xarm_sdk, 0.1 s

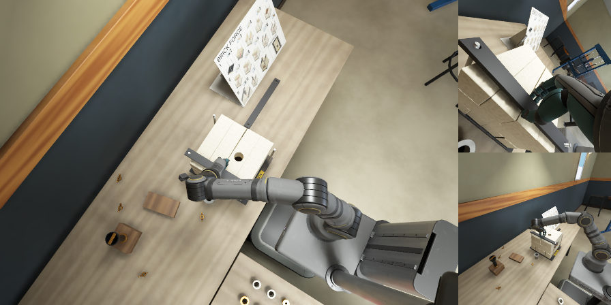R 496 52 228, -8 -2 -100, -1 -100 2, 24, tips 13 19 104, 18 56 105, 4 57 104. Base. Camera 360 224 1243, 13 -23 -96, -86 -51 0
arm.set_servo_cartesian([496.4, 51.8, 228.2, 178.9, 4.5, -0.8])
arm.set_gripper_position(258)
arm.move_thumb(13.4, 19.5, 104.2)
arm.move_index(17.6, 56.3, 105.4)
arm.move_middle(3.6, 56.8, 104.4)
base.move(0.0, 0.0, 0.0)

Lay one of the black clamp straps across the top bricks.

arm.set_servo_cartesian([496.4, 51.4, 224.3, 179.1, 4.1, -0.9])
arm.set_gripper_position(101)
arm.move_thumb(15.1, 42.7, 96.5)
arm.move_index(17.4, 41.0, 100.5)
arm.move_middle(3.8, 48.3, 101.0)
base.move(-0.2, -0.2, 0.0)
